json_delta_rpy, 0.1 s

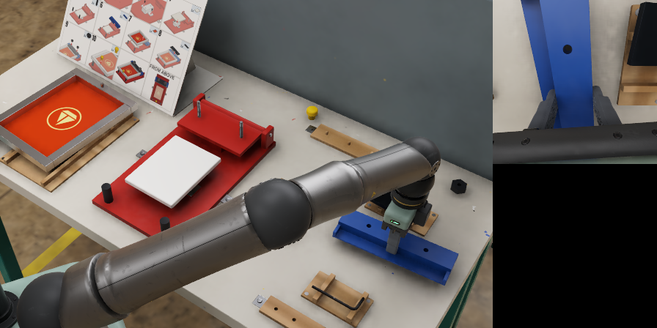R 691 17 42, 0 0 -100, 80 60 0, 43. Base. Camera 78 -660 1121, 27 65 -71, 92 -39 0

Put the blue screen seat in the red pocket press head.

{"arm": {"position": {"x": -5.8, "y": 12.3, "z": 20.7}, "grip": 0.30}}
